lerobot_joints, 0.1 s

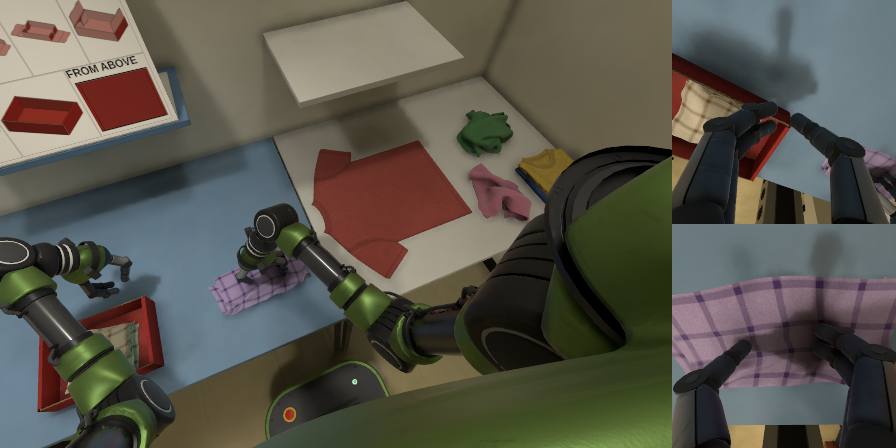R joints -23 6 92 37 -84 111, 467 17 16, 0 0 -100, 6 -100 0, 69, tips 0 -45 145, 12 41 146, -12 41 146. L joints 23 17 94 42 -106 104, 549 342 110, 0 0 -100, 39 -92 0, 14, tips 0 16 145, 12 -15 147, -12 -15 147. Torso joints 653. Base. Camera 93 -26 842, 46 -21 -86, -41 -91 0
{"right_j1.pos": -23.1, "right_j2.pos": 6.4, "right_j3.pos": 92.2, "right_j4.pos": 37.5, "right_j5.pos": -84.1, "right_j6.pos": 110.7, "right_grip.pos": 55, "right_thumb_x.pos": 0.0, "right_thumb_y.pos": -45.3, "right_thumb_z.pos": 145.0, "right_index_x.pos": 11.5, "right_index_y.pos": 41.4, "right_index_z.pos": 145.8, "right_middle_x.pos": -11.5, "right_middle_y.pos": 40.6, "right_middle_z.pos": 145.7, "left_j1.pos": 22.7, "left_j2.pos": 16.7, "left_j3.pos": 94.4, "left_j4.pos": 41.7, "left_j5.pos": -105.6, "left_j6.pos": 104.2, "left_grip.pos": 11, "left_thumb_x.pos": 0.0, "left_thumb_y.pos": 15.6, "left_thumb_z.pos": 145.0, "left_index_x.pos": 11.5, "left_index_y.pos": -15.5, "left_index_z.pos": 146.7, "left_middle_x.pos": -11.5, "left_middle_y.pos": -15.3, "left_middle_z.pos": 146.6, "t1.pos": 652.9, "forward.pos": 0.0, "left.pos": 0.0, "turn_left.pos": 0.0}

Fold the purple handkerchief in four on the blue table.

{"right_j1.pos": -22.9, "right_j2.pos": 6.2, "right_j3.pos": 92.0, "right_j4.pos": 37.7, "right_j5.pos": -84.1, "right_j6.pos": 110.5, "right_grip.pos": 49, "right_thumb_x.pos": 0.0, "right_thumb_y.pos": -37.3, "right_thumb_z.pos": 145.0, "right_index_x.pos": 11.5, "right_index_y.pos": 36.4, "right_index_z.pos": 146.8, "right_middle_x.pos": -11.5, "right_middle_y.pos": 35.6, "right_middle_z.pos": 146.7, "left_j1.pos": 22.7, "left_j2.pos": 16.8, "left_j3.pos": 94.4, "left_j4.pos": 41.7, "left_j5.pos": -105.7, "left_j6.pos": 104.3, "left_grip.pos": 11, "left_thumb_x.pos": 0.0, "left_thumb_y.pos": 16.5, "left_thumb_z.pos": 145.3, "left_index_x.pos": 11.5, "left_index_y.pos": -15.6, "left_index_z.pos": 146.6, "left_middle_x.pos": -11.5, "left_middle_y.pos": -15.8, "left_middle_z.pos": 146.9, "t1.pos": 652.5, "forward.pos": 0.0, "left.pos": 0.1, "turn_left.pos": 0.0}
